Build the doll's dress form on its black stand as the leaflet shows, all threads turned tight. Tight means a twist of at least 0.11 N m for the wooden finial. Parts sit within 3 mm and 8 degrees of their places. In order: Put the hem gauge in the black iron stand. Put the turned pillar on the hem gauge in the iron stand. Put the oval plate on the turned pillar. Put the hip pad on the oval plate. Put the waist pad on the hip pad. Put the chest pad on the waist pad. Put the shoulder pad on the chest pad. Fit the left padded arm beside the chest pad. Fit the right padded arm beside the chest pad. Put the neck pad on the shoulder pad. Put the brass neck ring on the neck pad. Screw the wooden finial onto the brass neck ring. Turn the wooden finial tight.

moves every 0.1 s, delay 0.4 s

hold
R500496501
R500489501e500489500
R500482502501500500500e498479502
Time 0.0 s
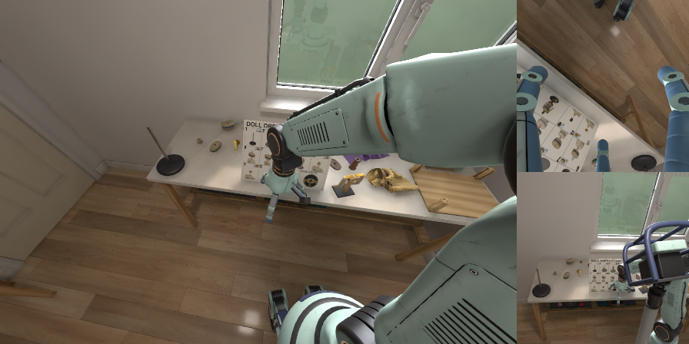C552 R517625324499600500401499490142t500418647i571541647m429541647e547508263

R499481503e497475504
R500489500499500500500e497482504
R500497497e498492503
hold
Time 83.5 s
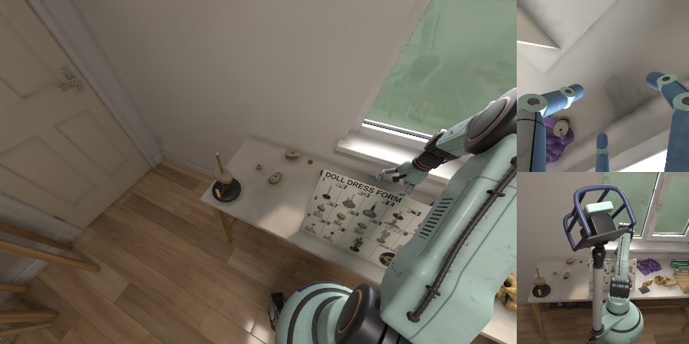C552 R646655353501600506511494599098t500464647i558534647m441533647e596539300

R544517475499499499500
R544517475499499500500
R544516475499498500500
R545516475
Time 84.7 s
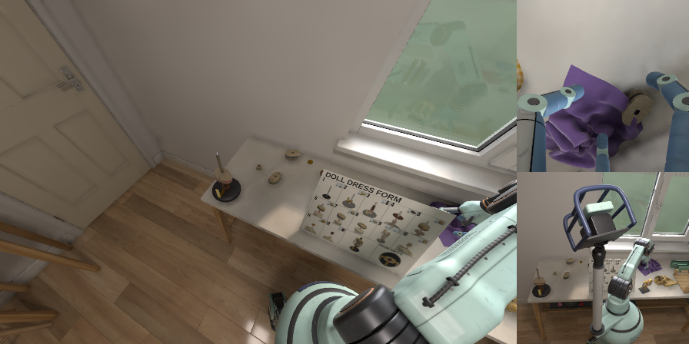C552 R702676321499600501506499600098t500464647i558534647m441533647e632573287

R500500500
B501500500
B510500500
B524500499
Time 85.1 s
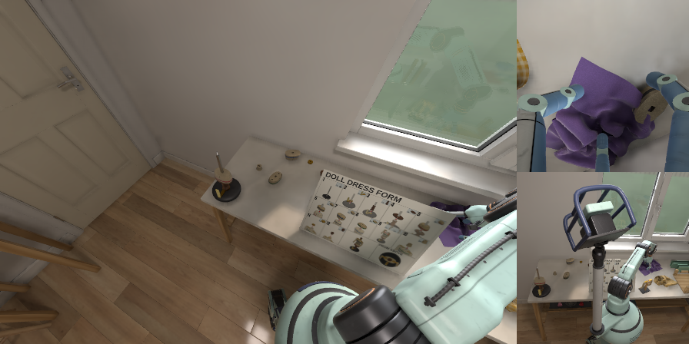C552 R706677319500600501506499600098t500464647i558534647m441533647e635580285

R499500503499499500500 B537500498
B542501499
B535501499
B519500499
hold
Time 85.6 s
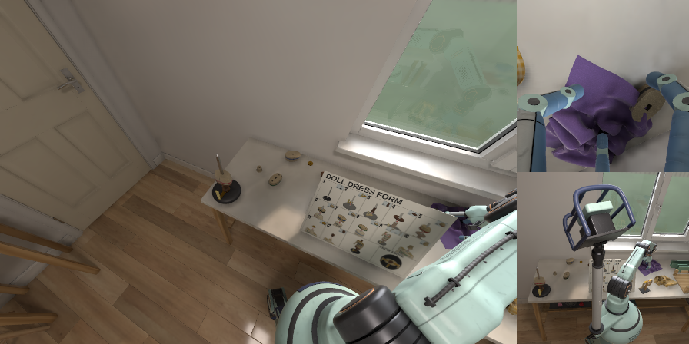C551 R706677320500600502506498600098t500464647i558534647m441533647e634580286

hold
hold
hold
hold
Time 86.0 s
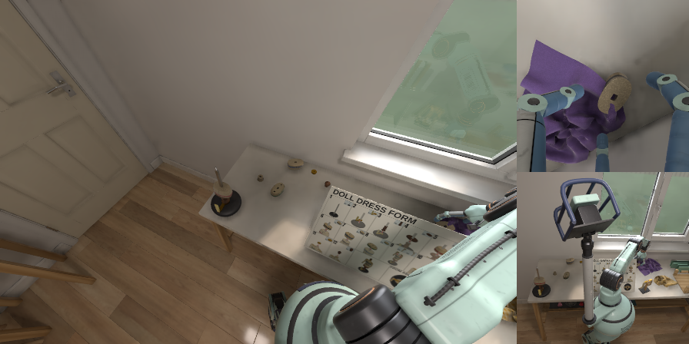C552 R706677318500600500505500600098t500464647i558534647m441533647e635580283

hold
hold
hold
hold
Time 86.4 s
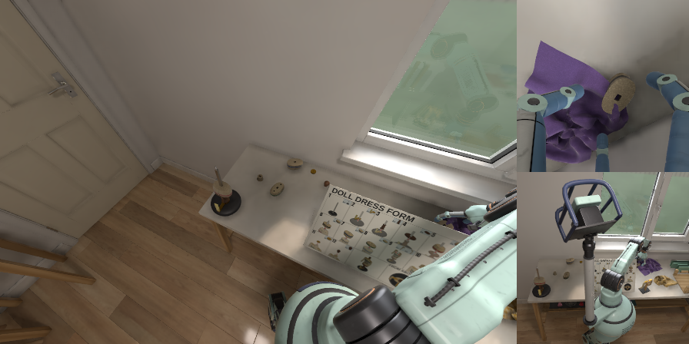C552 R706677319500600501505499600098t500464647i558534647m441533647e635580285

R501508503500499500500
R502516505500498500500
R502523504
R501525502
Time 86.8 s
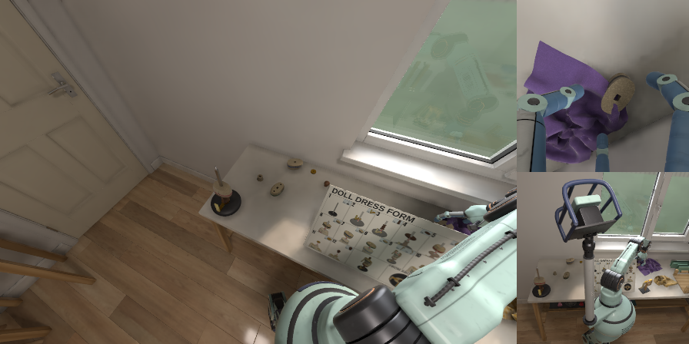C552 R706677319500600501505499600098t500464647i558534647m441533647e635580285

R500522501
R500515501
R500508500
hold
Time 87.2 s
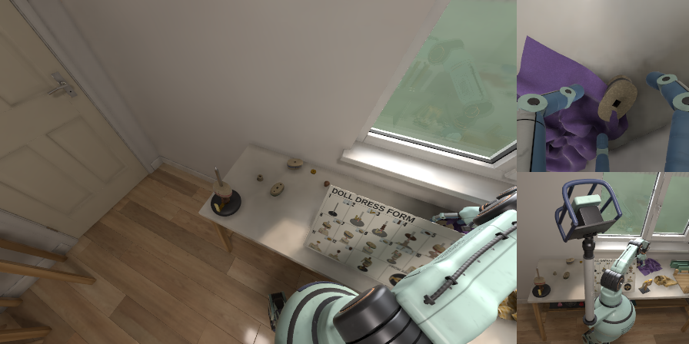C552 R707684320500600501503499600098t500464647i558534647m441533647e635586285

hold
hold
Ri490494502m510495502
hold
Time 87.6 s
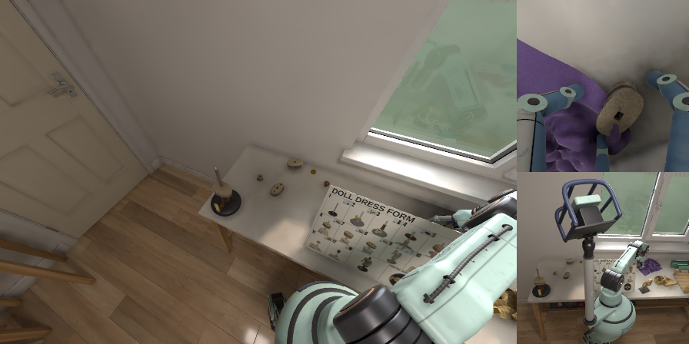C552 R707690321500600501503499600098t500464647i558534647m441533647e636592286

Ri490495501m510495501
Ri491495501m510495501
Ri492496501m509495501
Ri493496501m508496501
Ri493496501m507496501
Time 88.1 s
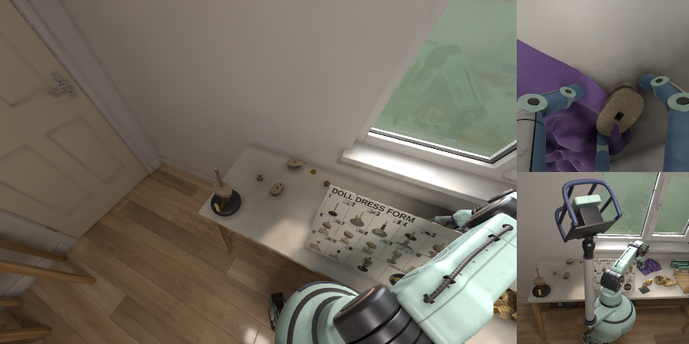C552 R707690320500600501503499600086t500464647i551529649m449529649e636591286

Ri493496500m508496500
Ri493496500m508496500
Ri493498500
Rm508498500
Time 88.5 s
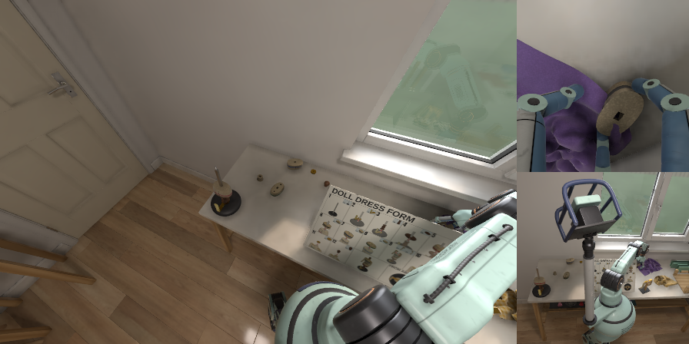C552 R707690321500600501503499600073t500464647i543525650m458524650e636591286

hold
R500499500
R500490500
R499479501
R493468503500497500500
R484463507500494500500
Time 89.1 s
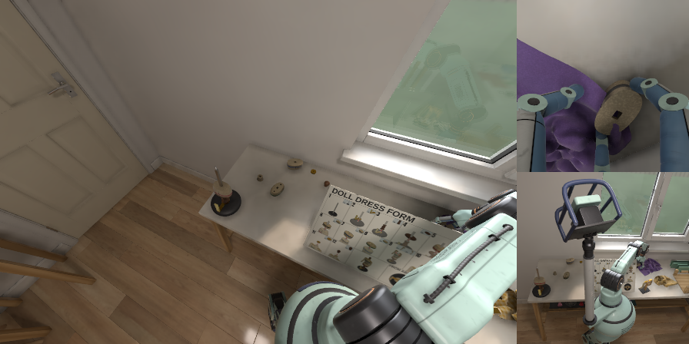C552 R707690321500600501503499600071t500464647i543522650m459522650e636591286

R472466514500490500500
R462473518500486500500
R457477520500484500500
R456478520500484500500
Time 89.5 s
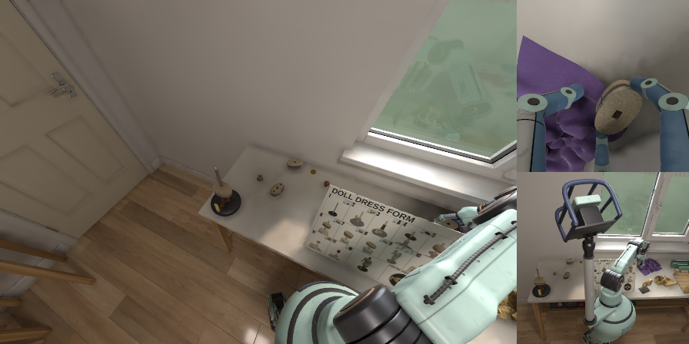C552 R706682321500600501502499600071t500464647i543523650m459522651e635583286

R456478521499484501500
R455477521499484501500
R456478520500484501500
R457478520500484501500
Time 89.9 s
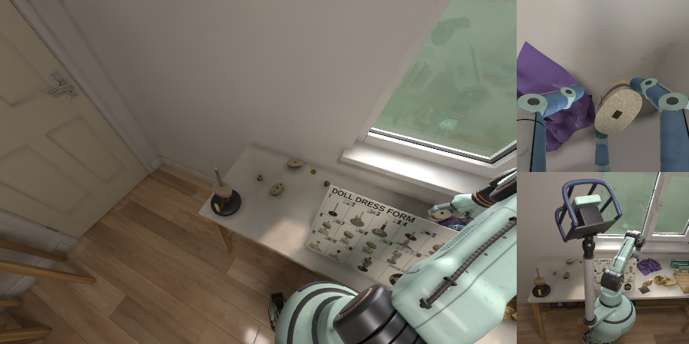C552 R691669328501600501483499598071t500464647i543523650m459522651e625563290

R456479520500484500500
R455479520500484500500
R455480519500484501500
R454481518499484501500
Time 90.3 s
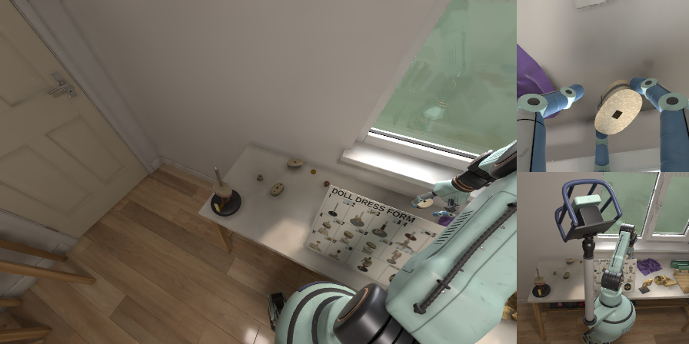C552 R671660337501600501459499591071t500464647i543523650m459522651e613548294

R453482517499484500500
R452483517500484500500
R452484516500484501500
R452486514500484501500
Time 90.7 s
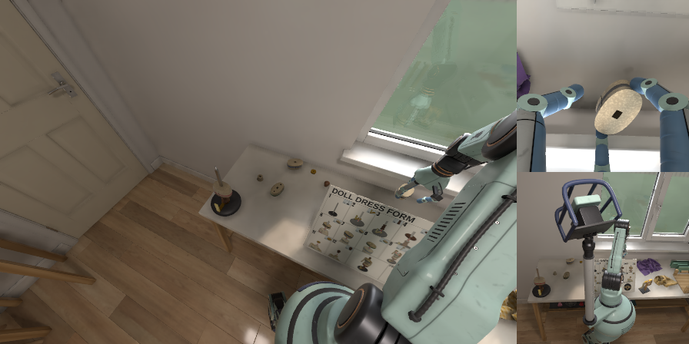C552 R652650345501600502439500579071t500464647i543523650m459522651e600538296

R451487513500484501500
R450488513500484500500
R450489512500484500500
R449490511500484501500
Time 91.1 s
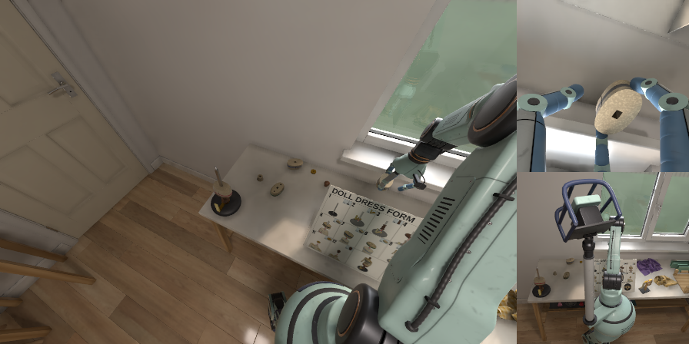C552 R630643352502600501421500562071t500464647i543523650m459522651e587530296

R450490510499485501500
R450490510499485500500
R449491510500484500500
R447491510500484501500
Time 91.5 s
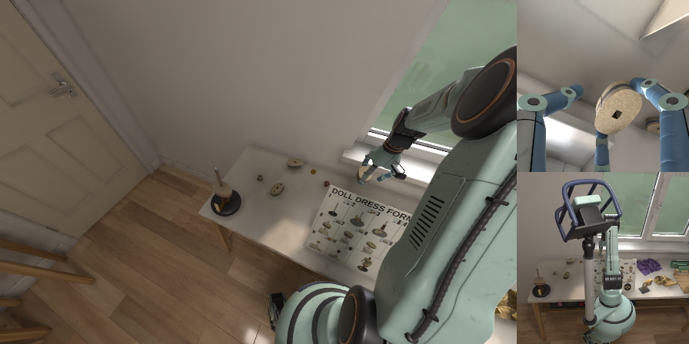C552 R609638358502600502409501540071t500464647i543523650m459522651e575524295

R449491509500484501500
R449491508500484500500
R448491506500484500500
R448491506500484501500
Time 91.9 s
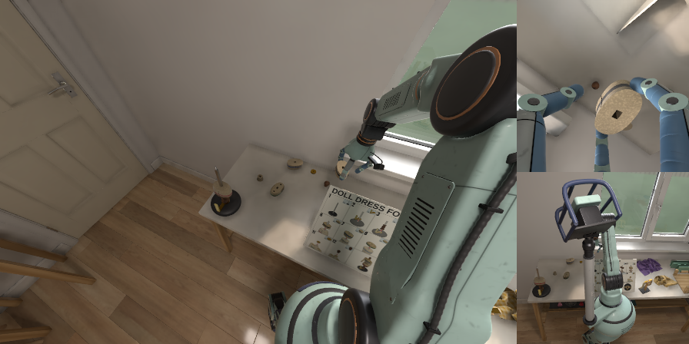C552 R586634362502600501402502518071t500464647i543523650m459522651e565521294

R447491505500484501500
R449491503500484500500
R448491502500484500500
R448491501499484500500
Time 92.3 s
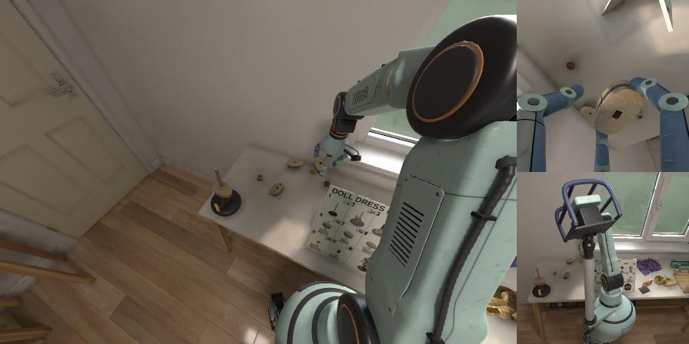C552 R564630365502600502400502494071t500464647i543523650m459522651e556520292

R447491499499484500500
R447491498500484501500
R448491497500484501500
R448491497499484500500
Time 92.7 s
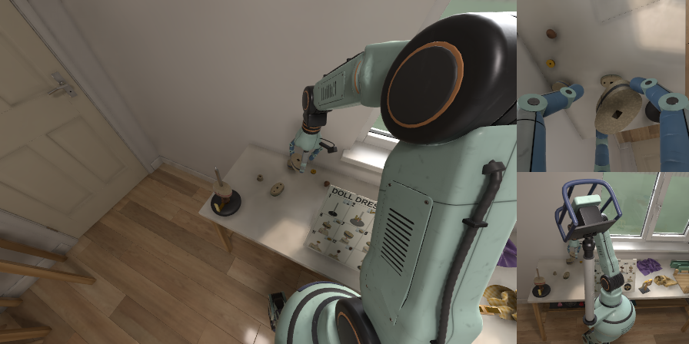C552 R541626367502600502405503470071t500464647i543523650m459522651e548519292

R448492496499484500500
R447492496500484500500
R448491496500484501500
R447491496499484501500
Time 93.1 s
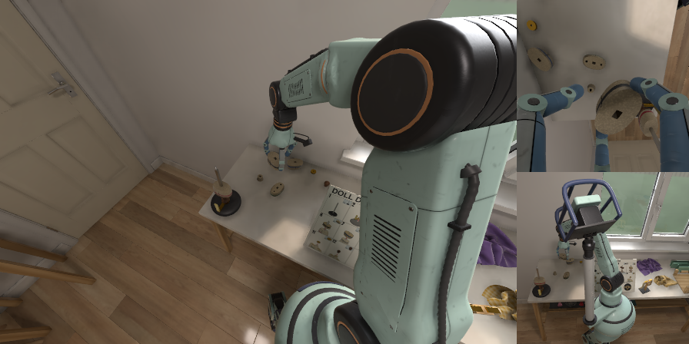C552 R518622366502600502415503447071t500464647i543523650m459522651e540520291

R449492496499484500500
R448492496500484500500
R450492496500485500500
R453494496500486500500
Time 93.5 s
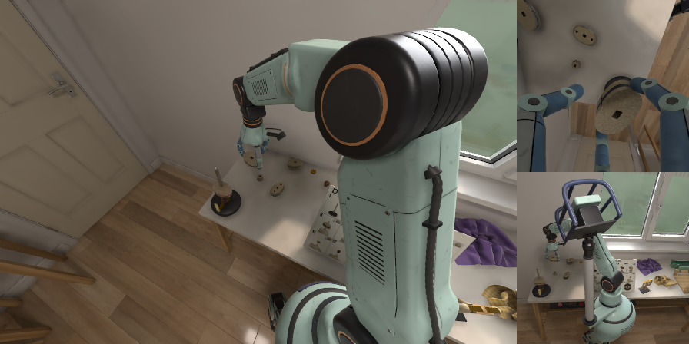C552 R495618364503600502430503428071t500464647i543523650m459522651e531522292

R468502498500490501500
R482509499500495501500
R493508500
hold
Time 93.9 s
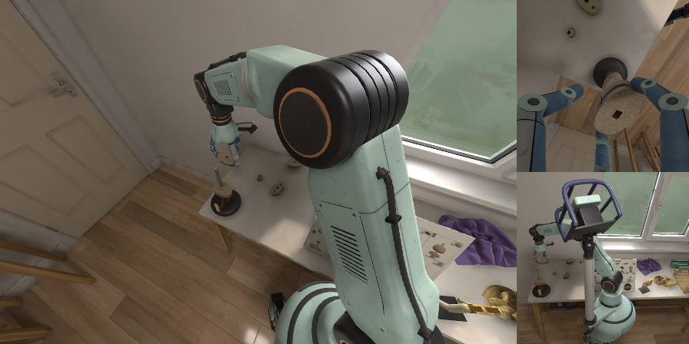C552 R472614362503600502449503414071t500464647i543523650m459522651e520528294

hold
hold
hold
R500501500499500501500
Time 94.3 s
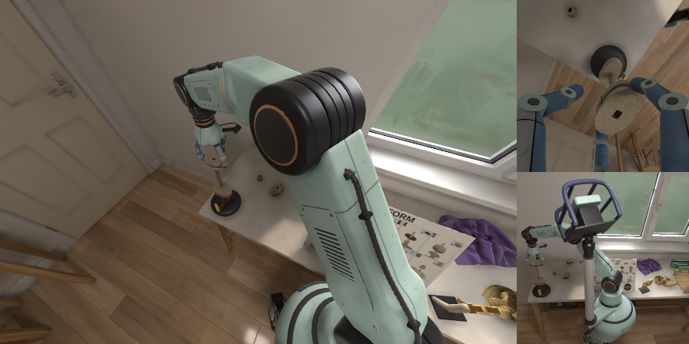C552 R463616361503600502458503409071t500464647i543523650m459522651e515532296

R500502499
R500502500499501501500
R500502500499501501500
R500502500499501501500
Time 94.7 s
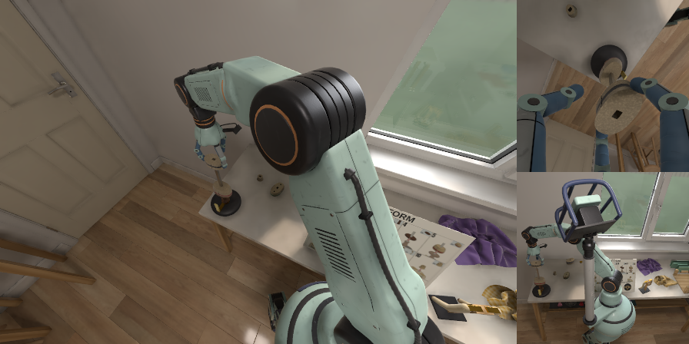C552 R463616361502600502458503409071t500464647i543523650m459522651e515532296

R500502499499501501500
R500503499499501501500
R500504500
R500505500
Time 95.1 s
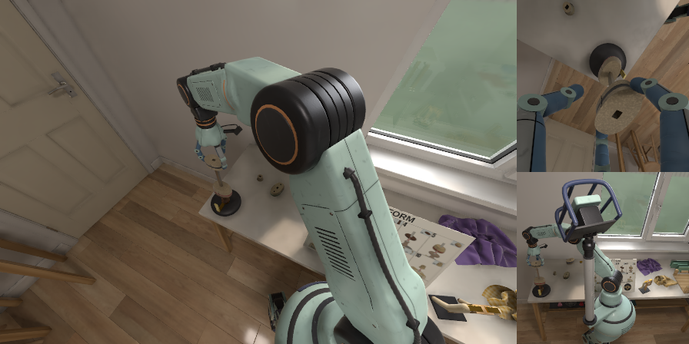C552 R463617361501600500457501410071t500464647i543523650m459522651e515532296

R500505500
R500505500
R500505500
R500506500
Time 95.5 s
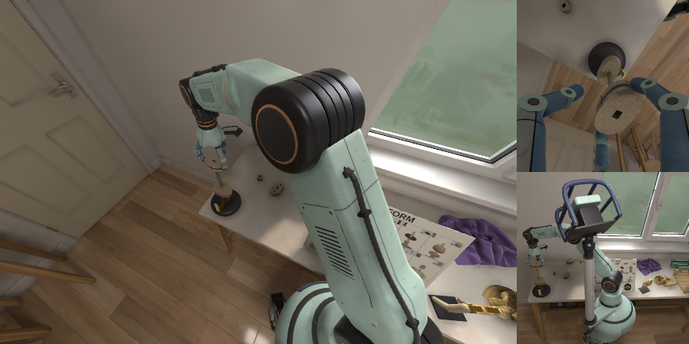C552 R463619361500600499456499410071t500464647i543523650m459522651e515532297

R500506500
R500505500
R500505500
R500505500
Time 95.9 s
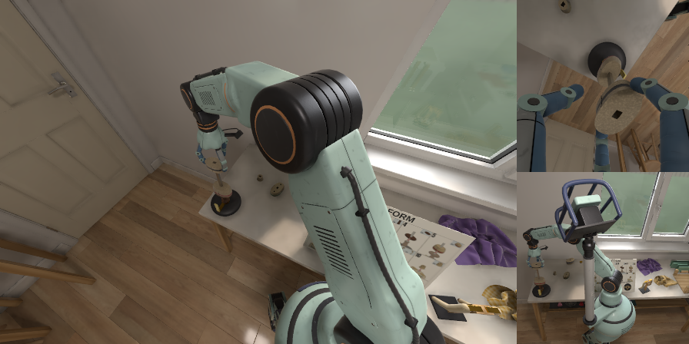C552 R463621361499600499456499410071t500464647i543523650m459522651e515533297

R500505500
R500505500
R500504500
hold
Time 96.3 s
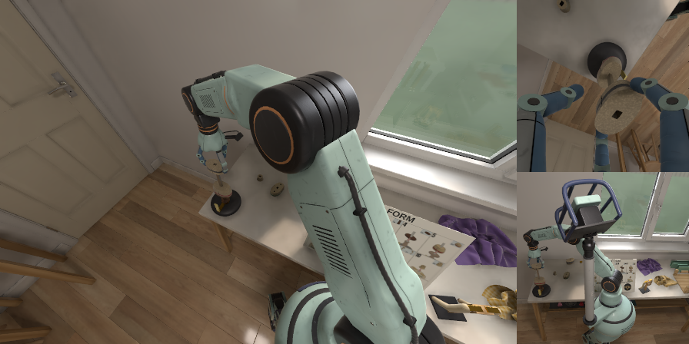C552 R463623361500600499456499410071t500464647i543523650m459522651e515534298

hold
hold
R501507500497500502500
R501515501494500504500
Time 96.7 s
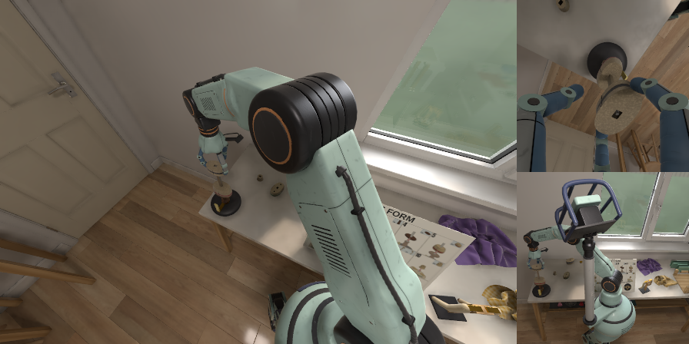C552 R463625361500600499456499410071t500464647i543523650m459522651e514534298

R501522502491500505500
R501526502489500506500
R501527502488500506500
R500527502489500506500
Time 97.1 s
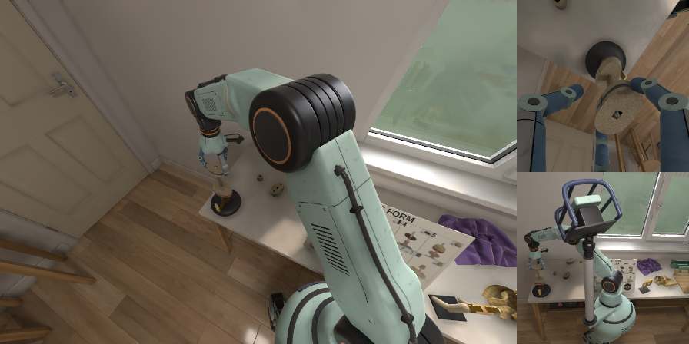C552 R463627361498600496456496410071t500464647i543523650m459522651e514535299

R500529502490501505500
R501530501492500504500
R501527501
R500522500499500501500
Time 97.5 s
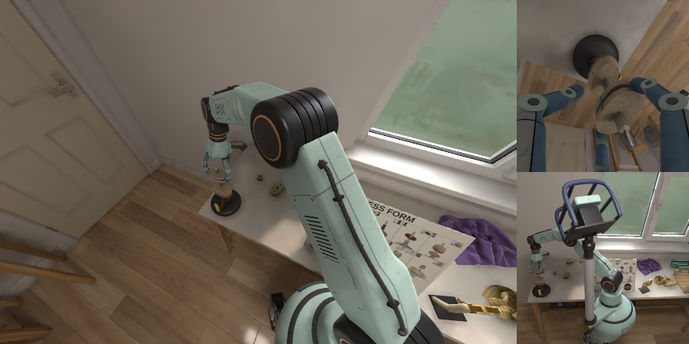C552 R463638361490598480457478412071t500464647i543523650m459522651e514543306

R500515500
R500510500
hold
R500501500
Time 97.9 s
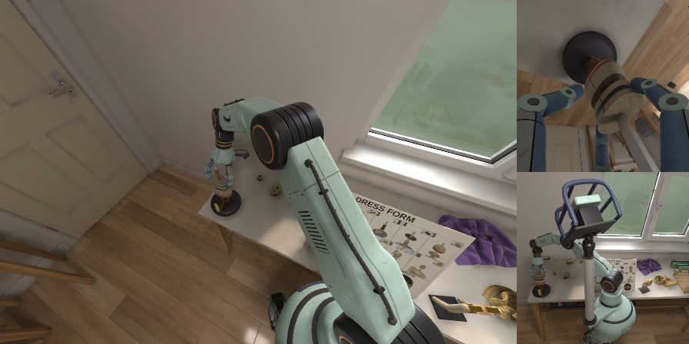C552 R462650361485595471458468415071t500464647i543523650m459522651e513552313

hold
hold
Rt500487500i511506500m487507500
Ri515509499m484509499
